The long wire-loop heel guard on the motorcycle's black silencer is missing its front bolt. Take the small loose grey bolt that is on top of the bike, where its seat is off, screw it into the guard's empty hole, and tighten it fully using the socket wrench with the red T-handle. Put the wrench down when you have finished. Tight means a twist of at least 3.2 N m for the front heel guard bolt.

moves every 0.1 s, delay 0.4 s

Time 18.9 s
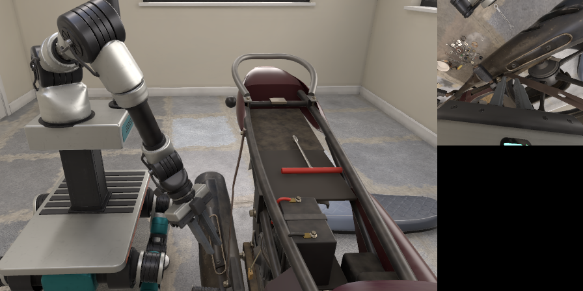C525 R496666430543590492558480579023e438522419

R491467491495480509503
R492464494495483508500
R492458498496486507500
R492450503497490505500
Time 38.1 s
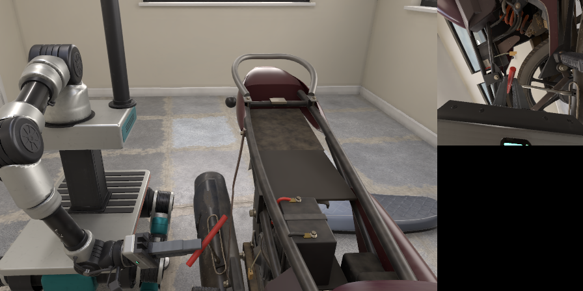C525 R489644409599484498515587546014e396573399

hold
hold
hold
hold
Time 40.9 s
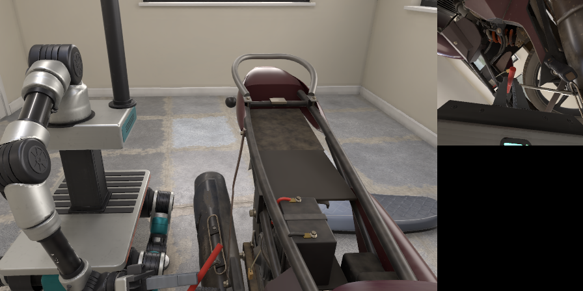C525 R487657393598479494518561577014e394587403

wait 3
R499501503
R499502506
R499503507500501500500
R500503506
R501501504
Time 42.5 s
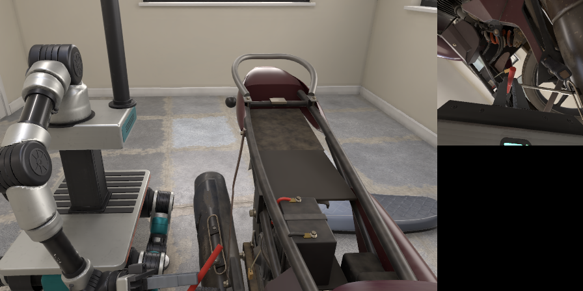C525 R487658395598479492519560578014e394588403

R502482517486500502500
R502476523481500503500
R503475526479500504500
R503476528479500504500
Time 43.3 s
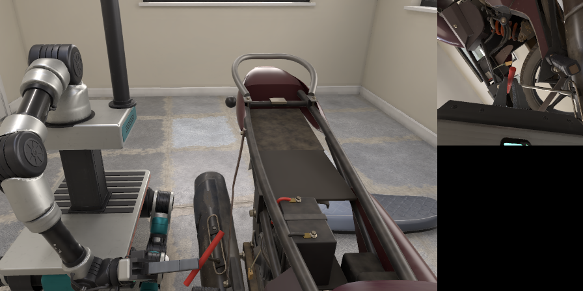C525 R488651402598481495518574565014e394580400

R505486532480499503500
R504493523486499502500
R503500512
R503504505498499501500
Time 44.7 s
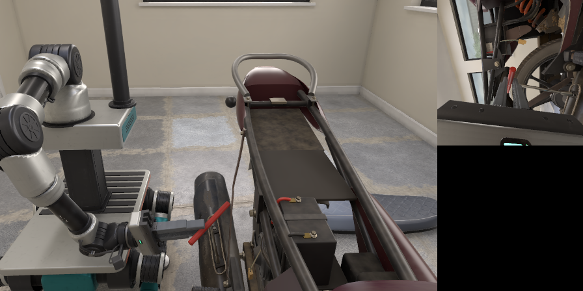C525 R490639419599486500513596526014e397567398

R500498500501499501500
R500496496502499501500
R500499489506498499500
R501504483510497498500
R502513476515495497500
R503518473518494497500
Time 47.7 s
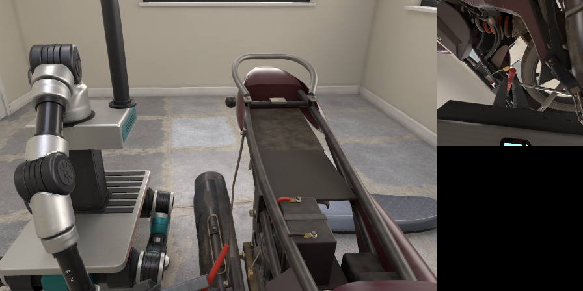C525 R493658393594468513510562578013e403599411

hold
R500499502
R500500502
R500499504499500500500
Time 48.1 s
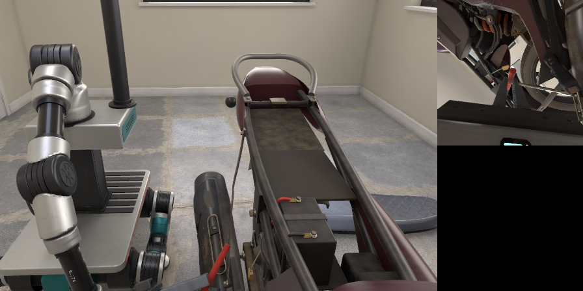C525 R493658394594467512511561579013e403601412

R499492510493500500500
R499483517486501500500
R498477524481501500500
R498475527479501500500
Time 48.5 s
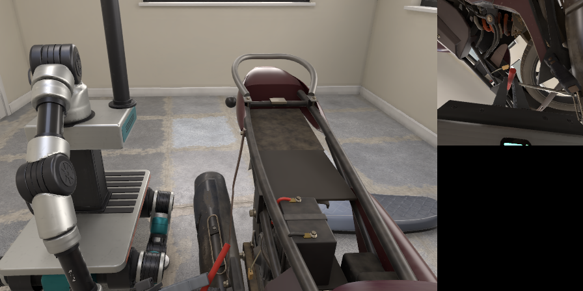C525 R493658395594467513511561578014e403600411

R497475528478501500500
R497477529478501500500
R497479531479500500500
R497480531479500500500
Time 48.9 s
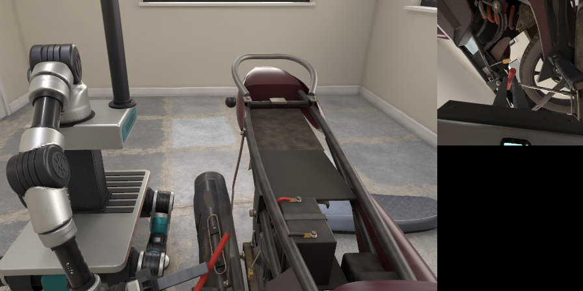C525 R493652400594470515512573567014e402593407

R498482533479500500500
R498485531480501500500
R499493522486500500500
R500500512
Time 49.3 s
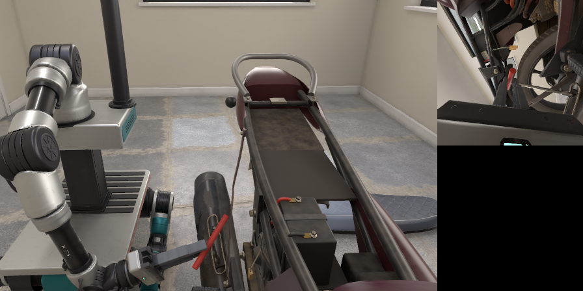C525 R492644409595474520514588546014e402579401

R501504504498499500500
hold
hold
hold
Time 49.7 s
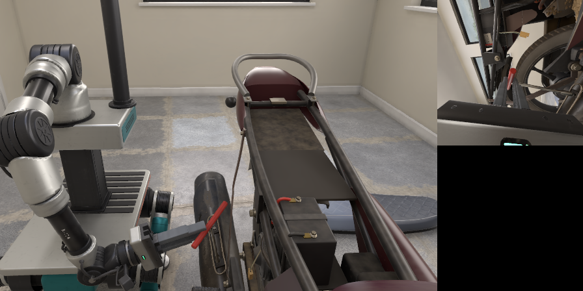C525 R491640418595479524515595526014e402570399

hold
hold
hold
R500503501
R500501500
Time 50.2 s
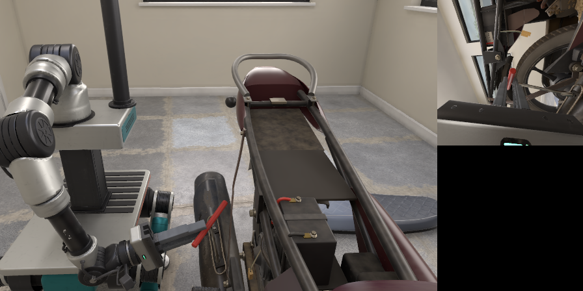C525 R491640418595478524516595525014e402570399

R499498498
R498496495503500501500
R496499488507503501500
R494504483512505500500
R492512478517508499500
R490518476520509499500
R490521474522510499500
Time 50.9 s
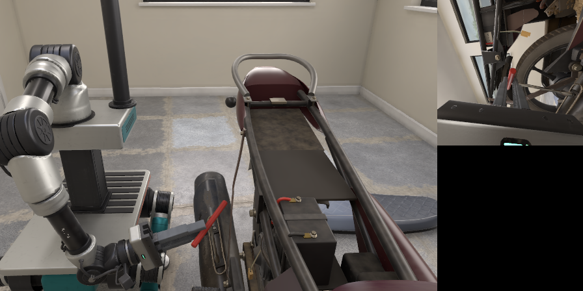C525 R491639418595479524514595527014e402569399

R489522473522510499500
R489523473522510499500
R489523473522510499500
R489523474522509499500
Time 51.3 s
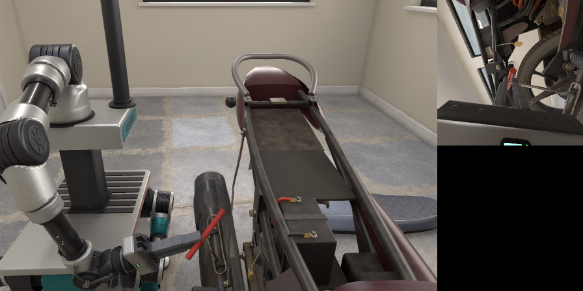C525 R488643411596476511517589543014e398574399

R490522475521509499500
R491518481517507500500
R494513486512505500500
R497507492507503500500
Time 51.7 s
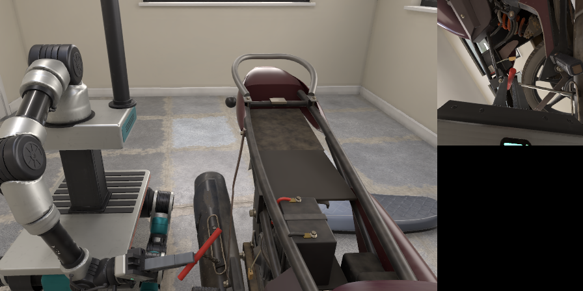C525 R484651402596474494524575562014e393584401

hold
hold
hold
hold
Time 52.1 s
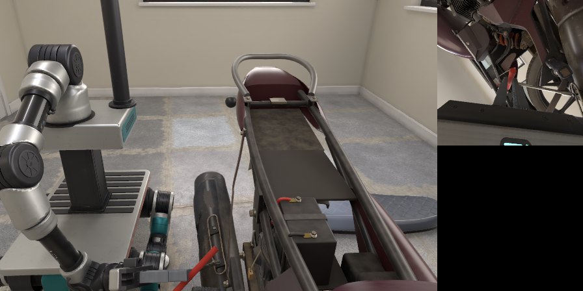C525 R482657395595476482529562573014e389589403

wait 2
R502499499500499499500
R504499499499496498500
R508499498498492496500
R511499497498489494500
R513499496498487493500
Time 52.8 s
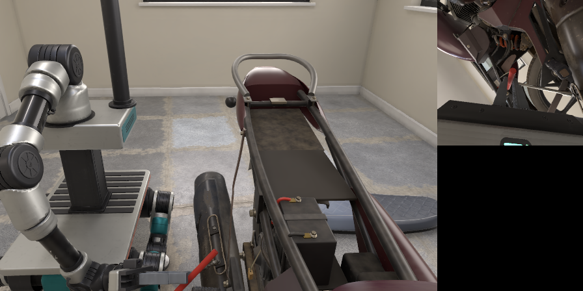C525 R482657395595477480530561574014e389590404

R514498496498487493500
R511498498498490494500
R508499499499493496500
hold
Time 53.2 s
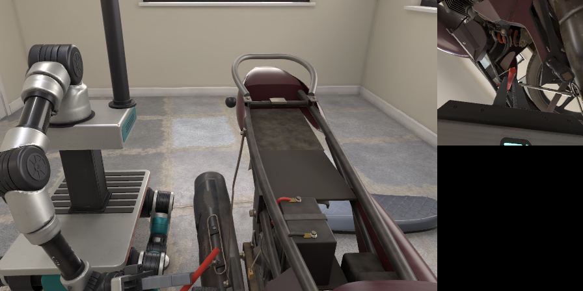C525 R484657394595472490526561575014e392592405

R502500499
hold
hold
hold
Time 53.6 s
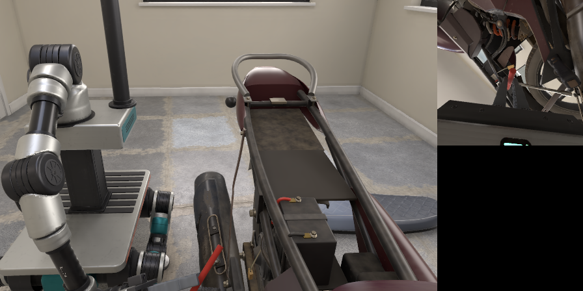C525 R488657393594466502521561577014e398598409

hold
R500499500500499500500
hold
hold
R500500501500500499500
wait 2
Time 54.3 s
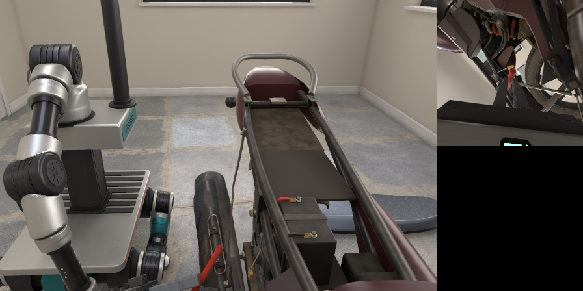C525 R488657393594466502520561577014e398598409

hold
R500501501
R501502503
R501503504
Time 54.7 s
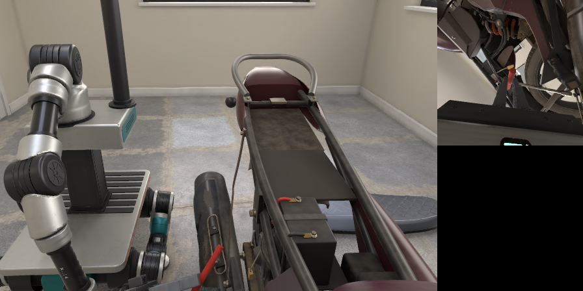C525 R488657393594466503520561577014e398599409

R501503505
R501502504
R500500504
R500499503
R500499502
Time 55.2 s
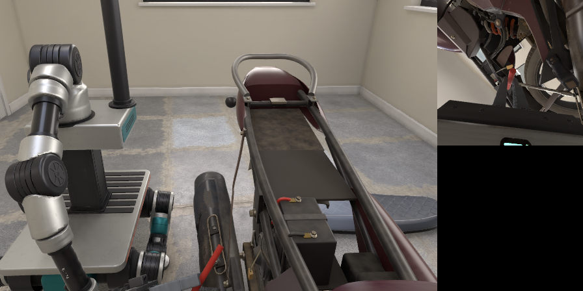C525 R488658394594465503520561577014e398599410

R500499502
R501499502
R501500502
R501499503499500500500
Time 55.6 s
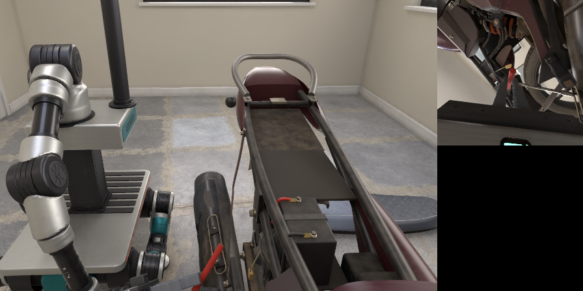C525 R489658395594465503520561577014e399599410

R501491509493500501500
R501482516487501502500
R502475522482501503500
R502474525480501502500
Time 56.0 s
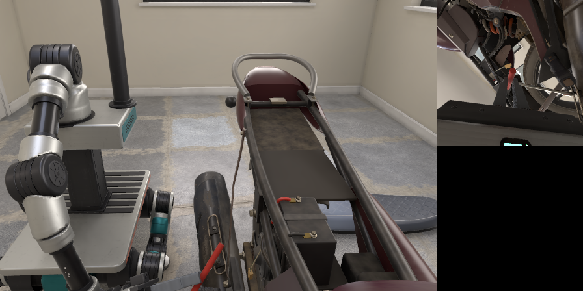C525 R489658396594466503520561577014e399599410

R502474528479500502500
R502476529478500502500
R503478530478500503500
R503480530479500503500
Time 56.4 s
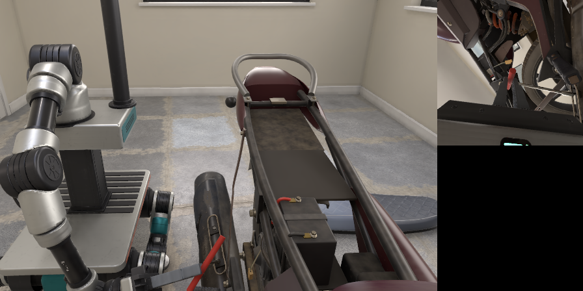C525 R489653400595469506519571568014e398592405

R504482531479500503500
R503484530480500502500
R503491521486500501500
R502498511
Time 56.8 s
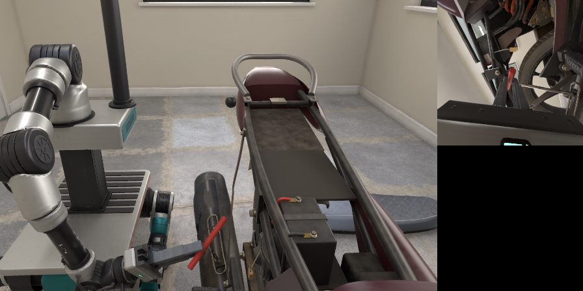C525 R490645409596474512518586547014e399579401

hold
hold
R500500499500500500500
hold
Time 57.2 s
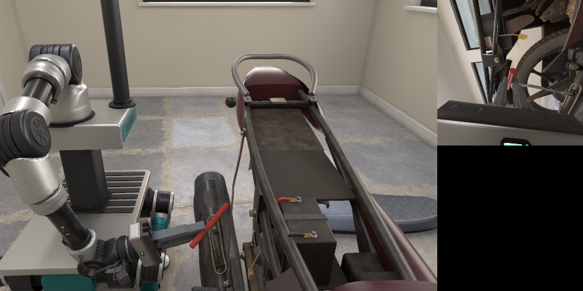C525 R491640419597481516515595526014e401569398

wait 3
R500500500
hold
hold
R498503494503500498500
R496505488507500497500
R494508483510500496500
R494508484511500496500
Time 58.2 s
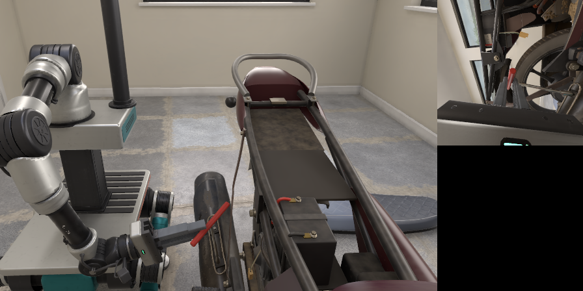C525 R491640420597481517515596525014e401569399

R496506488
R498503494504501499522
hold
hold
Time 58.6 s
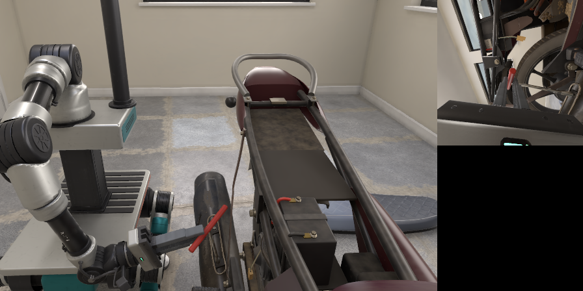C525 R490642416596476516518593533014e400573399

hold
R499501500
R495502500
R490503499
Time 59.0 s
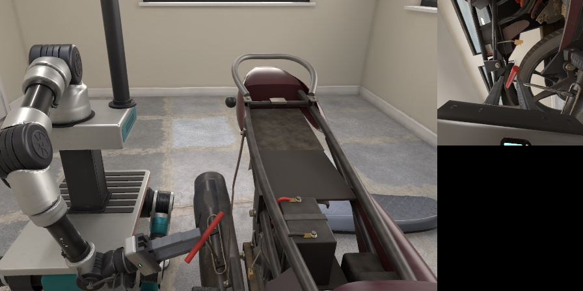C525 R489643414595474514520591538036e399577400

R482504497500500501500
R475504496500500502503
R474500494501500506500
R478493493502500511506
R485486491503500516500
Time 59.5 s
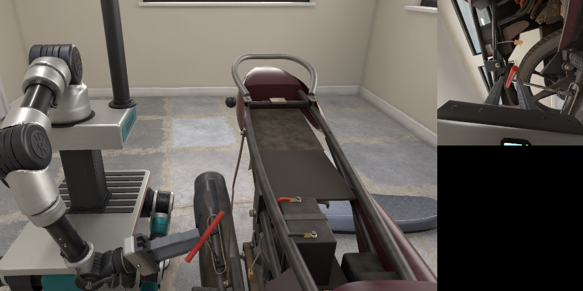C525 R488644413596474514520591537036e398577400

R490481490504500520503
R494479491505500522500
R496480492505500522503
R501485495505500523500
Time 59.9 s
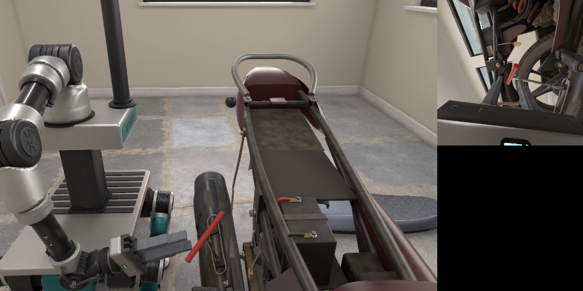C525 R480644412597479513514591538042e394572398

R506491497504500523503
R511495500505500523500
R512498502505500523503
R513499502505500523500
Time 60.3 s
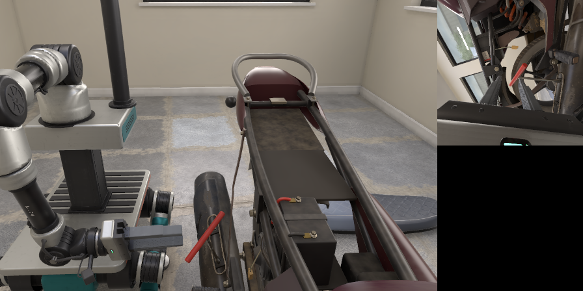C525 R477637409599503512492590543048e394548396

R513499503505500523503
R512498502504500523500
R512498503504500524500
R511498502504501524500
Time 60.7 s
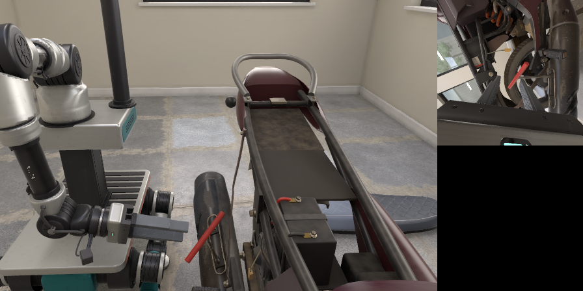C525 R480635408595528513469582548054e401527401

R511498503505501524505
R511497503505501523500
R511497502505500523503
R511497502504500524500
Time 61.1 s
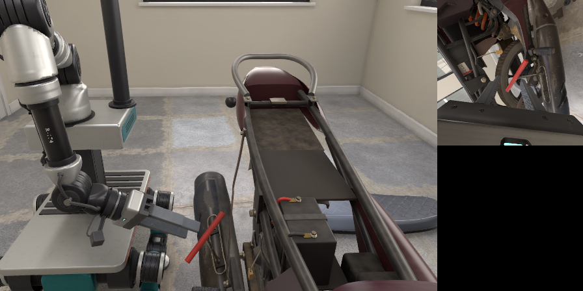C525 R484635409584552515448568552057e411511410

R510497502504501524500
R510496502504501524500
R509497502505501523503
R506501503505501524500
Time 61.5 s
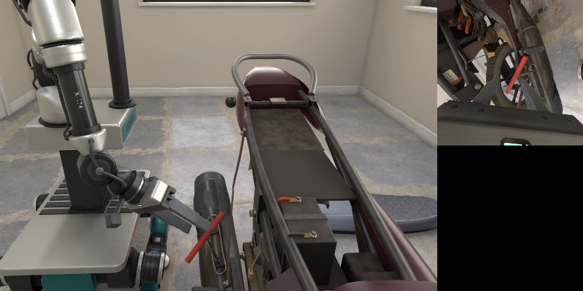C525 R487634410567572518433549555065e420500421

R503506504505501524500
R499510505504501524500
R497512505504501522500
R496512504503501518500
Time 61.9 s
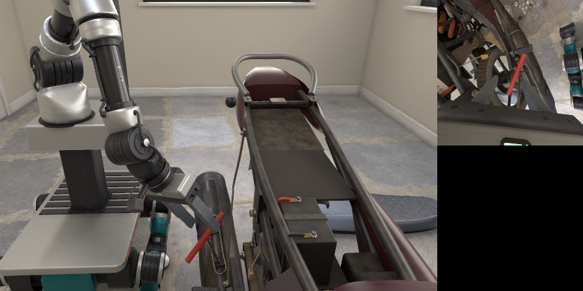C525 R491633411546586522422526557068e433496434

R497509503502501513500
R498505502
R499502501500500503500
hold
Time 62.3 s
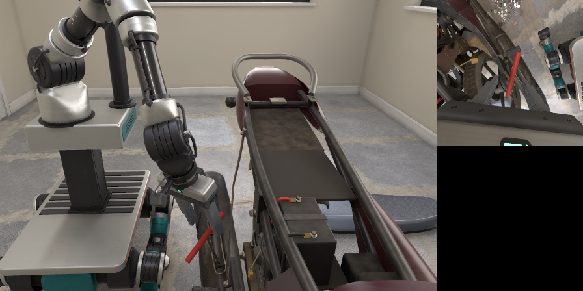C525 R491635412521594526419502559068e446502443

hold
hold
hold
hold
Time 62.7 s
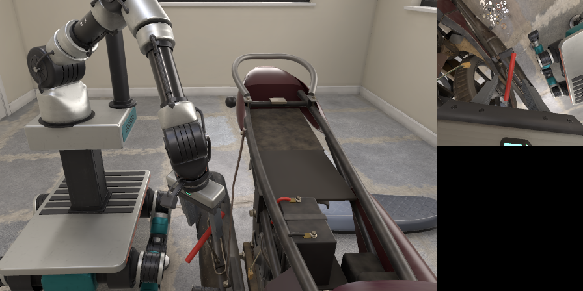C525 R490637413510596528420491559068e451506446

hold
R501512502501500500500
R502523503
R502528504
R502522504500500500460
R502512503499500500460
R501506502500500500460
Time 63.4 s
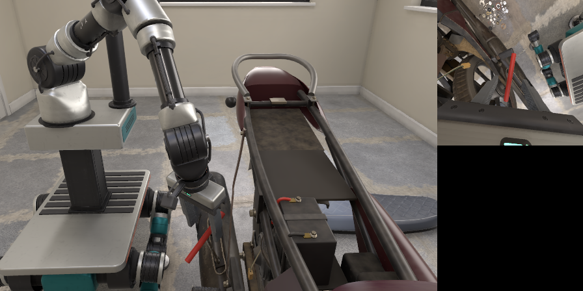C525 R491639413510595528420491559068e452507446

R500502501500500500460
hold
R500500500
R500500501500503501500
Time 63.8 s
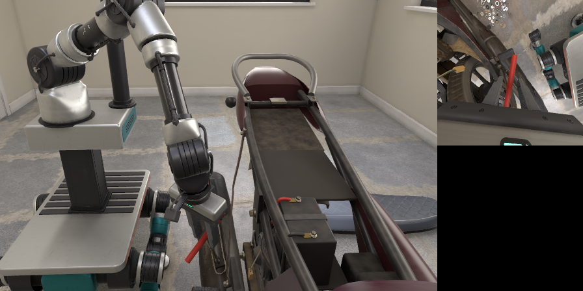C525 R491646414510595528420491559029e454512444

R502498505502519506500
R504495511504538511500
R506493516505553515500
R507493518506559516500e511496524
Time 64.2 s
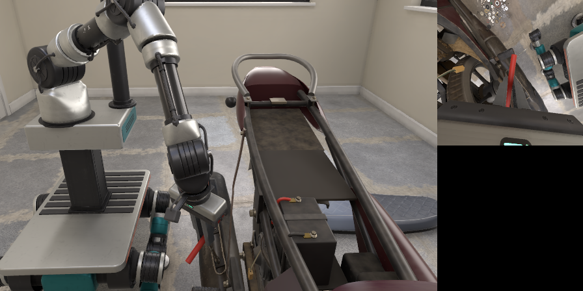C525 R491646414510595528420491559014e454512444

R506495515507560517500
R505497511507561516500
R502500503507560516500
R499502497507560516500
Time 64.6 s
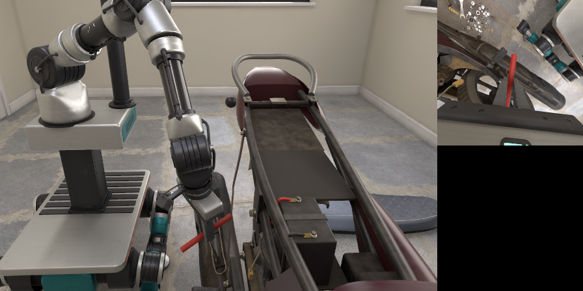C525 R492645418509596527453480586014e457512449

R498505491507560517500
R497505490506558516500
R499504492504547513500
R500503496502532509540
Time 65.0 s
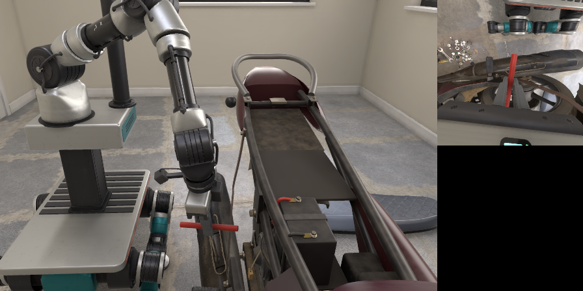C525 R493644421509596527524471593014e460512456

R500502498501517504540
R500501500500507501540
R499500500500502500526
hold
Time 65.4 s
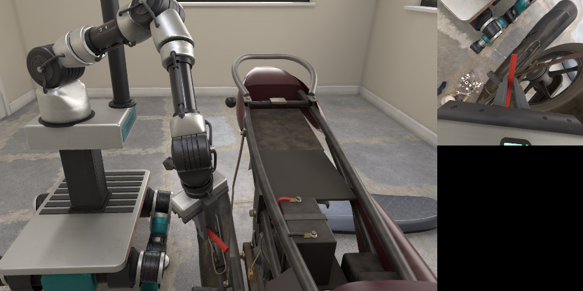C525 R492645418509595528578475558014e463517458

hold
R500498498
R497489492
R495479485
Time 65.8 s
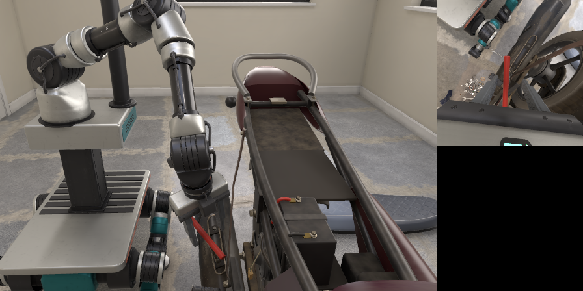C525 R492645418510596528584477549068e464517459

R495477485499496499500
R497482490499488496500
R498491496497469491500
R499496498495450485500
R500499499493436481500
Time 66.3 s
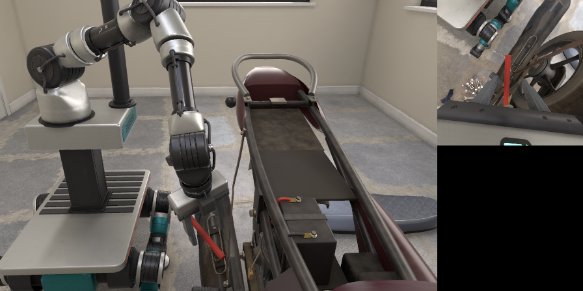C525 R491642416510596528584477550068e463516458

R500500500493430480500
R500500500492429480500e485489483
R500500500492429479500
R500499500493429479500
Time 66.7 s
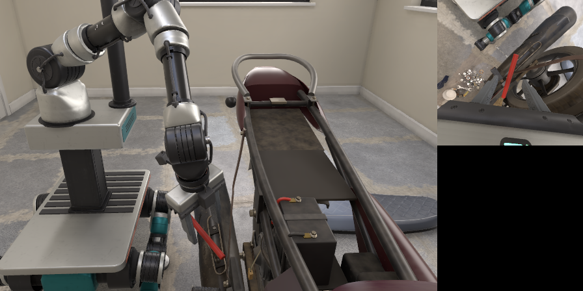C525 R490638413510596528564472572068e461513456

R500500500493429479500
R500500500493429479500
R500500500493429479500
R500500500492429479500
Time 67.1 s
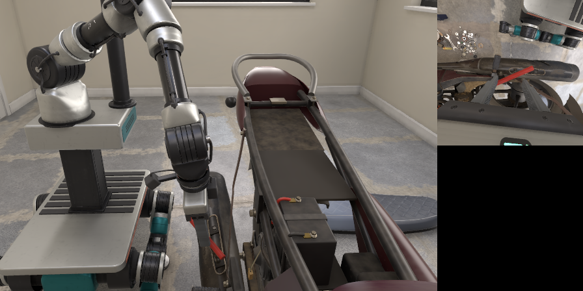C525 R491638413510596528484474595068e456509450

R501499500492429479500e488495487
R500499500492429479500e492497491
R500500500493429479500e497499496
R500500500493429479500e500500499
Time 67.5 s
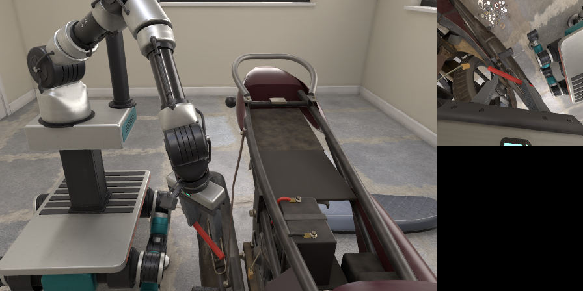C525 R490638413510595529415493552068e451507445

R500500500493429479500e501501500
R500500500493429479500e501500501
R500501500493429479500e501501502
R500500500493429479500e500500500
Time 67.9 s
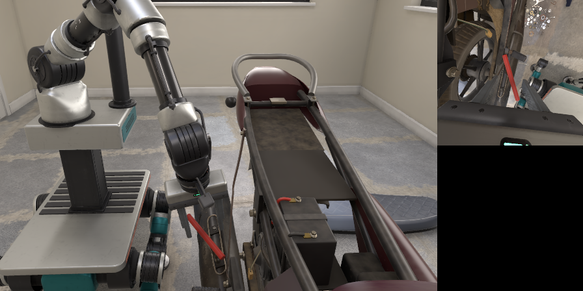C525 R491637413509595528406518471068e448505441

R500500501493429479500e499500500
R500500501493429479500e500499500
R500500500492429479500e500500500
R500500500492429479500e501500501
